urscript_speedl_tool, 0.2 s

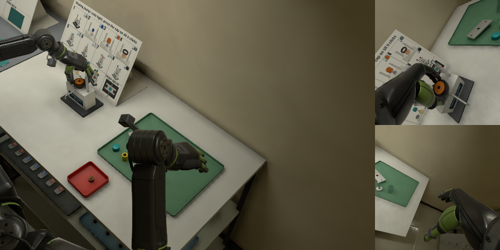R 60 789 558, 0 100 0, 76 0 65, 96, tips 15 -12 123, 21 106 124, 4 106 125, -13 107 122, -28 104 102. L -314 1093 1196, 0 100 0, -97 0 -25, 43, tips 14 -16 124, 24 -74 125, 7 -74 125, -10 -43 56, -22 -42 51. Base. Camera 2017, 8 74 67, 99 -11 0

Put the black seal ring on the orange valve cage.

speedl(in_tool([0.000, 0.000, 0.000, 0.00, 0.00, 0.00]), a=5) # right
rq_move(0) # right
set_thumb([0.000, 0.000, 0.000]) # right
set_index([0.000, 0.000, 0.000]) # right
set_middle([0.000, 0.000, 0.000]) # right
set_ring([0.000, 0.000, 0.000]) # right
set_little([0.000, 0.000, 0.000]) # right
speedl(in_tool([0.000, -0.001, 0.050, 0.00, 0.00, 0.00]), a=5) # left
rq_move(180) # left
set_thumb([0.000, 0.000, 0.000]) # left
set_index([0.000, 0.000, 0.000]) # left
set_middle([0.000, 0.000, 0.000]) # left
set_ring([0.000, 0.000, 0.000]) # left
set_little([0.000, 0.000, 0.000]) # left
set_base([0.000, 0.000, 0.00])
